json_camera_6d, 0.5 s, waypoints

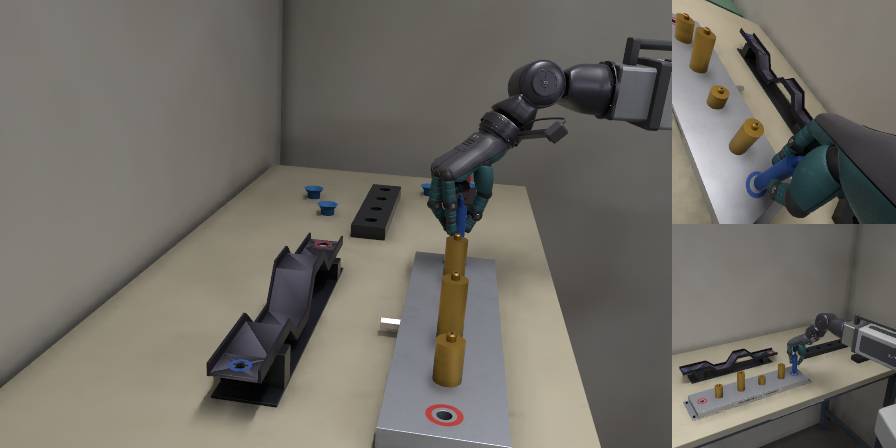R 177 0 997, -5 95 29, -95 4 -30, 12, tips 14 31 122, 24 60 122, 6 57 123, -8 29 65, -17 31 56. Base. Camera 1214, 4 -95 -32
{"arm": {"position": [0.177, 0.000, 0.997], "rotation": [0.298, 0.295, -0.908, -0.953, 0.038, -0.300], "gripper": 0.012, "thumb": [0.014, 0.031, 0.122], "index": [0.024, 0.060, 0.122], "middle": [0.006, 0.057, 0.123], "ring": [-0.008, 0.029, 0.065], "little": [-0.017, 0.031, 0.056]}, "base": [0.000, 0.000, 0.000]}

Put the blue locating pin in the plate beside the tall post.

{"arm": {"position": [0.176, 0.011, 1.001], "rotation": [0.298, 0.295, -0.908, -0.953, 0.038, -0.300], "gripper": 0.000, "thumb": [0.016, 0.051, 0.114], "index": [0.022, 0.052, 0.120], "middle": [0.006, 0.047, 0.118], "ring": [-0.008, 0.029, 0.063], "little": [-0.017, 0.031, 0.058]}, "base": [0.000, 0.000, 0.000]}
